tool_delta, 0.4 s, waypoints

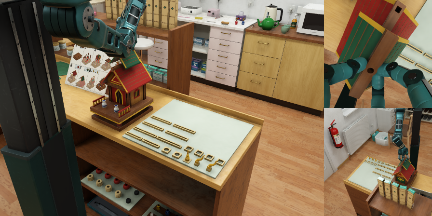R -161 429 1304, 0 100 0, 81 0 -58, 10, tips 0 -26 152, 6 3 152, -6 3 151. Base. Camera 1627, 1 50 87, 100 -2 0

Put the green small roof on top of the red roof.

R499500506500500500498t500514495i483489488m515491489 B500500500
